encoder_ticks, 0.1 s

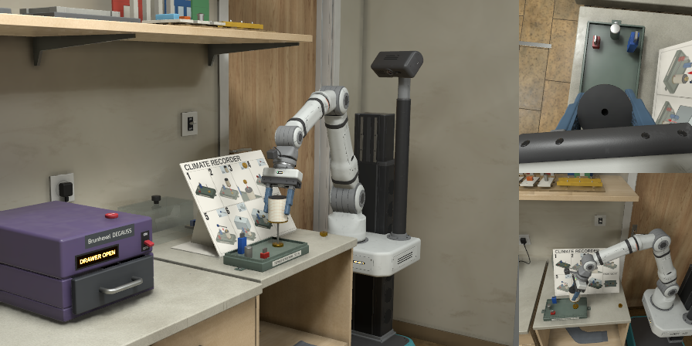R joints -9 19 92 2 45 -5, 668 104 137, 40 9 -91, 22 -98 0, 54. Torso joints 299. Camera 2297 1236 555, -80 -58 -15, -59 81 0
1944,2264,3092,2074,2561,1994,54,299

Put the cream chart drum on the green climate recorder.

1945,2265,3100,2071,2547,1995,48,299
